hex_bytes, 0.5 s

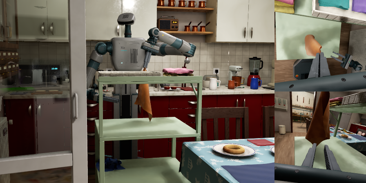R -149 347 2299, 96 16 -22, -22 0 -97, 28. L 59 86 2272, -25 95 -16, -88 -29 -37, 2. Base. Camera 1301, 0 12 99, 100 -1 0

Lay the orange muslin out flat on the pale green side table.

81283C87C8EC7F97D8C7C8438047FB7D3716B05FEC800800800
